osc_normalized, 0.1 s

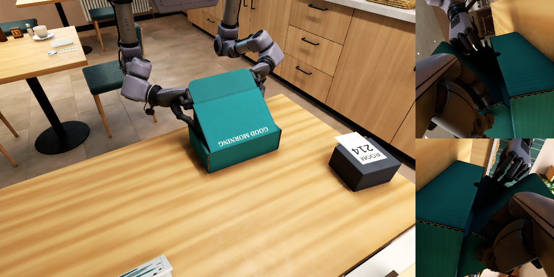R 482 -119 110, 90 23 -36, -18 97 17, 0, tips 13 40 123, 21 52 123, 5 53 124, -12 43 56, -28 40 50. L 455 96 114, 91 -19 -38, 12 97 -20, 8, tips 12 -36 122, 21 -57 123, 5 -60 124, -12 -43 56, -28 -40 51. Base. Camera 1068 -271 567, -72 23 -66, 34 94 -4

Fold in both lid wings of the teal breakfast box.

[0.000, 0.000, 0.000, 0.000, 0.000, 0.000, 1.00, 0.000, 0.000, 0.000, 0.000, 0.000, 0.000, 0.000, 0.000, 0.000, 0.000, 0.000, 0.000, 0.000, 0.000, 0.000, -0.068, 0.052, 0.034, -0.023, 0.061, 0.001, 0.68, 0.006, 0.019, 0.005, 0.000, -0.013, 0.003, 0.000, -0.006, 0.000, 0.000, 0.006, 0.012, -0.003, 0.002, 0.017, 0.000, 0.000, 0.000]
